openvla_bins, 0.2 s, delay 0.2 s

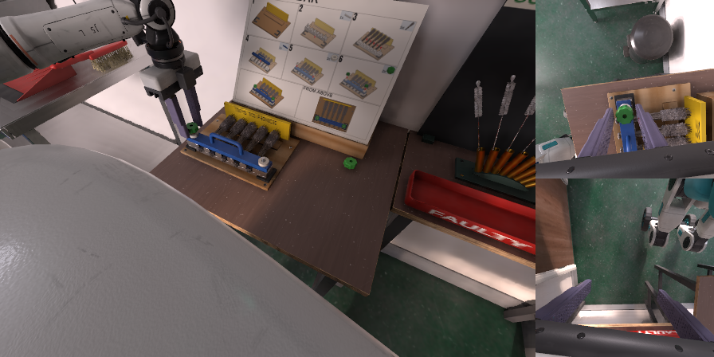R 432 208 130, 0 62 78, -79 -48 38, 128. L -202 -136 591, 0 62 78, 46 -69 55, 43. Base. Head 38 52. Camera 456, 0 -62 -78

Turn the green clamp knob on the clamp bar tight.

128 128 128 128 128 128 255 128 128 128 128 79 67 5 128 128 128 128 128
